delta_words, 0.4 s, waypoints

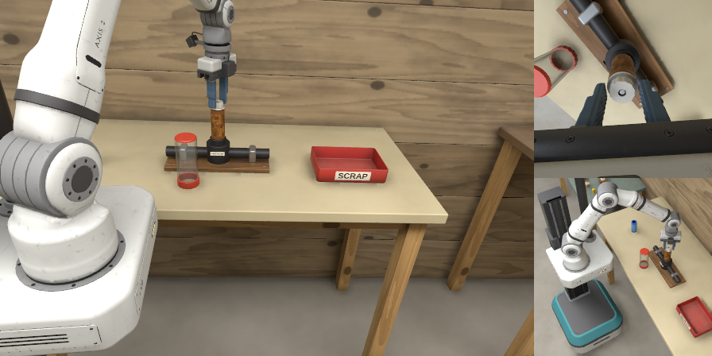R -116 359 990, -1 100 0, 49 0 87, 39. Base. Camera 552, 3 52 86, 100 -5 0

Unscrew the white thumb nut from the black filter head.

R right 0 cw 36 close 39 B500500500
